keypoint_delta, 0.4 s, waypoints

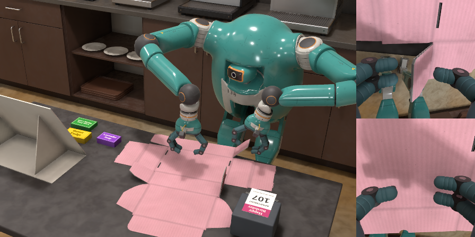R 44 873 1339, -1 100 1, -96 -1 26, 45, tips 0 -32 129, 12 30 130, -12 30 130. L 258 876 1379, -30 95 8, -91 -31 27, 44, tips 0 31 130, 12 -29 130, -12 -30 131. Base. Camera 910, 1 48 88, 100 -1 0

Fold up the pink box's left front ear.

R502533497504500496495500499t500500500i500500500m500500500 L500501500501500499501500499t500500500i500500500m500500500 B500500500
